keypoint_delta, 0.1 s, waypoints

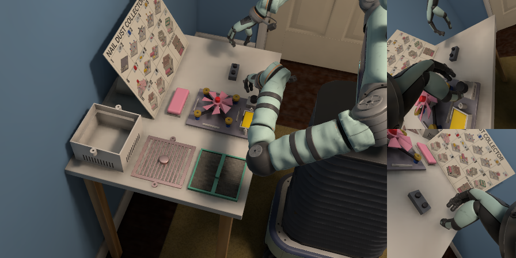R 180 1069 1260, 0 100 0, -100 0 -2, 30, tips 13 18 104, 20 60 105, 5 60 105. L 217 1096 1026, 1 100 2, 52 1 -85, 37, tips 12 -14 104, 20 -64 105, 5 -64 105. Base. Camera 1166, 1 78 62, 100 -1 0

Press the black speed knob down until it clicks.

R500500500495500499504500501t500500500i500500500m500500500 L493500513497500501501501493t500500500i500500500m500500500 B500500500
